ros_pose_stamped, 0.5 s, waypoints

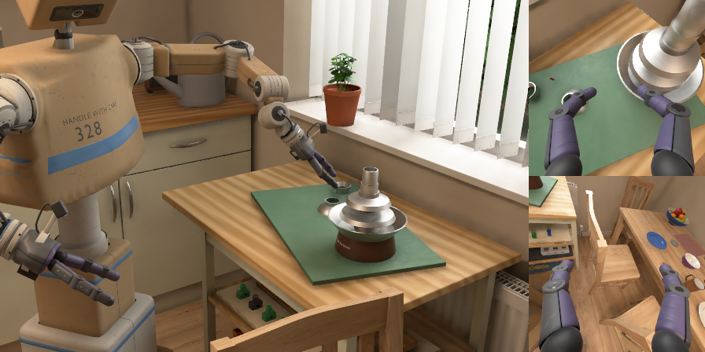R 358 -423 261, 82 28 -50, 47 -84 28, 126, tips 0 -74 146, 0 74 147. L 544 382 174, 66 19 -73, 27 -96 -1, 62, tips 0 39 146, 0 -39 147. Base. Camera 857 -1149 776, -29 89 -36, 95 32 1
right_pose: {position: {x: 0.3584, y: -0.4227, z: 0.2612}, orientation: {x: -0.819, y: -0.283, z: -0.499, w: 0.001}}
right_gripper: {position: 0.1261}
right_thumb: {thumb_x: 0.0000, thumb_y: -0.0744, thumb_z: 0.1461}
right_index: {index_x: 0.0000, index_y: 0.0736, index_z: 0.1467}
left_pose: {position: {x: 0.5444, y: 0.3817, z: 0.1741}, orientation: {x: -0.921, y: -0.124, z: -0.366, w: 0.054}}
left_gripper: {position: 0.0616}
left_thumb: {thumb_x: 0.0000, thumb_y: 0.0394, thumb_z: 0.1463}
left_index: {index_x: 0.0000, index_y: -0.0388, index_z: 0.1470}
base: {forward: 0.0000, left: 0.0000, turn_left: 0.000}

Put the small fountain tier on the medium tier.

right_pose: {position: {x: 0.3584, y: -0.4221, z: 0.2615}, orientation: {x: -0.819, y: -0.283, z: -0.499, w: 0.001}}
left_pose: {position: {x: 0.4882, y: 0.5040, z: 0.0787}, orientation: {x: -0.892, y: -0.243, z: -0.368, w: 0.099}}
left_gripper: {position: 0.0612}
left_thumb: {thumb_x: 0.0000, thumb_y: 0.0390, thumb_z: 0.1463}
left_index: {index_x: 0.0000, index_y: -0.0394, index_z: 0.1470}
base: {forward: 0.0000, left: -0.0001, turn_left: 0.000}
